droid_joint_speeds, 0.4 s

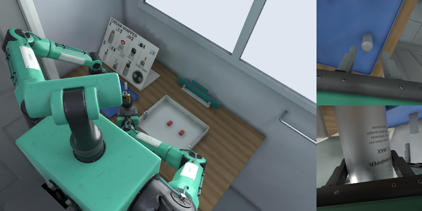R joints 46 -5 -105 75 -34 -46 98, 502 290 107, 69 66 -31, -69 72 0, 79. L joints 84 69 -122 91 86 -53 115, 506 517 115, -1 0 -100, -100 -1 1, 50. Torso joints 818. Base. Camera -99 -277 1270, 51 31 -80, 60 -79 7

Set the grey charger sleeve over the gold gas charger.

[0.00, 0.00, 0.00, 0.00, 0.00, 0.00, 0.00, 0.37, -0.05, -0.02, 0.00, -0.04, -0.01, 0.06, 0.11, 0.55, 0.000, 0.000, 0.000, 0.000]
